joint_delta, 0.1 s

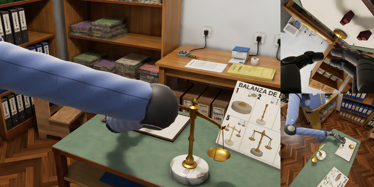R joints 67 49 -110 104 32 -38 -50, 915 -184 989, 93 26 -27, -37 78 -51, 16, tips 0 -20 159, 15 18 160, -15 19 160. Torso joints 858. Base. Camera -166 -1076 1670, 71 57 -41, 63 -78 0

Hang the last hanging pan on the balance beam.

R453433561446505431651500t500499499i500500500m500500500 B500500500
